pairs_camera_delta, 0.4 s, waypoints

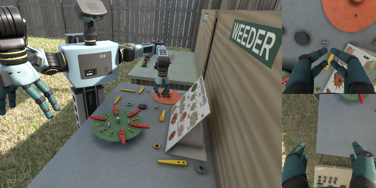R -309 41 464, -4 89 46, 100 7 -5, 112, tips 19 -66 131, 19 66 131, -19 66 131, -19 -66 131. L 131 4 1100, -2 89 45, 100 -2 8, 6, tips 18 11 131, 19 -11 131, -19 -10 131, -19 11 131. Base. Camera 619, 3 -89 -46

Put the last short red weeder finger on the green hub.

R: position x=+1 y=+0 z=-1 ring ring_x=+0 ring_y=+0 ring_z=+0 | L: position x=+99 y=-1 z=+52 rotation rx=+0.4 ry=-26.5 rz=-14.0 thumb thumb_x=+0 thumb_y=+0 thumb_z=+0 index index_x=+0 index_y=+0 index_z=-1 middle middle_x=+0 middle_y=+0 middle_z=+0 ring ring_x=+0 ring_y=+0 ring_z=+0 | base forward=+0 left=+0 turn_left=+0.0
